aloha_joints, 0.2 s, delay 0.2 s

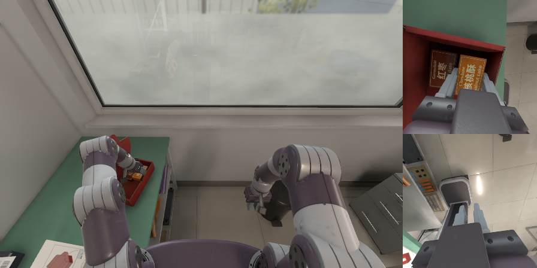R joints 9 -4 72 89 0 29 -9, 316 -226 137, -12 2 -99, 1 -100 -2, 20. L joints 25 66 9 74 29 24 -66, 543 367 53, 23 -12 -97, -25 -97 6, 54. Torso joints 791. Base. Camera 26 2 871, 72 0 -69, 1 -100 0
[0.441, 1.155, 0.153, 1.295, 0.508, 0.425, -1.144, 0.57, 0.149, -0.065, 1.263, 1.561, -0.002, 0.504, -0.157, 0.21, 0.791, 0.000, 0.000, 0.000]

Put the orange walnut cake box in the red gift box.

[0.438, 1.224, 0.169, 1.240, 0.545, 0.396, -1.181, 0.51, 0.149, -0.065, 1.263, 1.561, -0.002, 0.504, -0.156, 0.21, 0.791, 0.000, 0.000, 0.000]
